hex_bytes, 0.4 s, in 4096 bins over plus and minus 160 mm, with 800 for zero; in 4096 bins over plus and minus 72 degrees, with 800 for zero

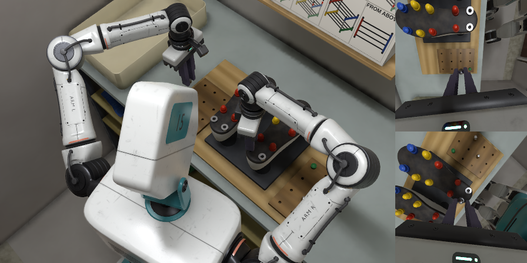R 58 1142 647, -1 100 0, -32 0 -95, 25. L -121 1123 868, 0 100 0, -61 0 -79, 16. Base. Camera 1344, -7 85 52, 100 8 0

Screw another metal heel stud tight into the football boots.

AC2855729802808698CE69C68A57FD800800800FF0800800800
